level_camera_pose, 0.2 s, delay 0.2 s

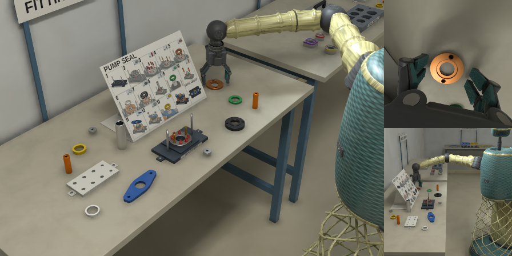R 101 1083 1869, 0 100 0, 99 0 13, 90. Base. Camera 1112, 0 58 81, 100 0 0
R525771717500600500599500513090 B500500500

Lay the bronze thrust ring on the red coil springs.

R525774717
